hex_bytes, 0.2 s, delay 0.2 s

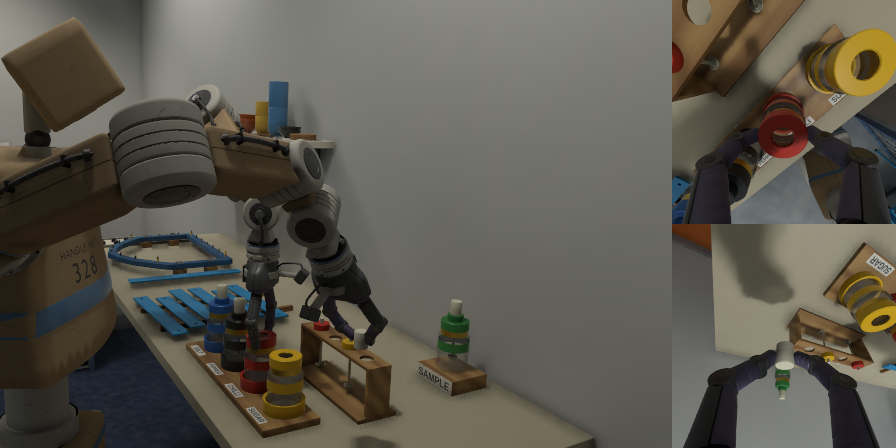R 52 337 907, 32 85 42, -79 0 61, 15, tips 0 -15 145, 0 16 145. L -120 417 1094, 0 100 0, -22 0 -98, 47, tips 0 31 145, 0 -33 145. Base. Camera 527, 1 18 98, 100 -4 0

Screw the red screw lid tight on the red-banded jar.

7FE7FE804800800800FFB8008008008008008008057F880180080181BBE2800800800800800800800800800
